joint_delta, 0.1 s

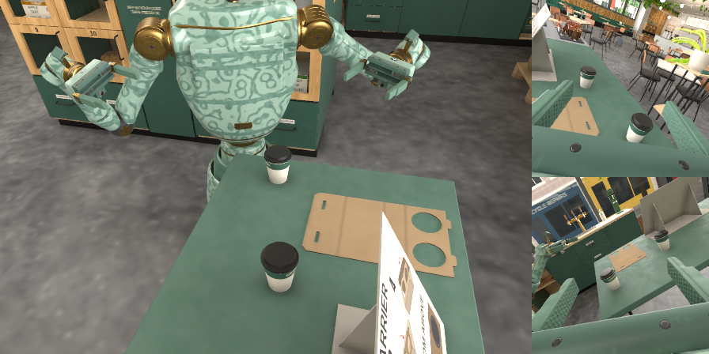R joints 10 28 56 138 -96 105 -45, 355 -309 257, 58 81 -7, 78 -58 -22, 110. L joints -3 51 38 130 -79 62 -49, 440 298 252, 61 -79 -7, -78 -62 10, 110. Torso joints 230. Base. Camera 1256 -48 666, -77 8 -63, 13 99 -3

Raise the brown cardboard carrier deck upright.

R500501498498499500499500 L501501497500499498501500 B497551452
